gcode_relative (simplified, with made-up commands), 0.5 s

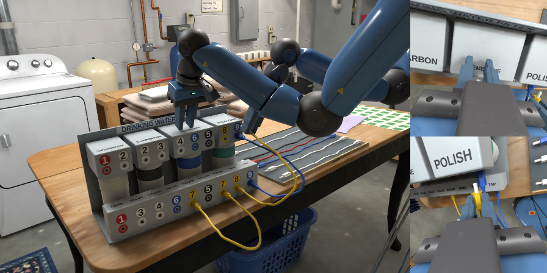R 490 202 199, 35 24 -91, -26 -90 -34, 14. L 610 333 231, 34 -10 -93, -28 -96 0, 22. Base. Camera -11 909 485, 65 -68 -33, -74 -67 -5

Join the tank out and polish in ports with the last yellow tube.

T1 G91 G1 X11.2 Y29.5 Z-20.2 A2.0 B6.6 C2.9 S0.0
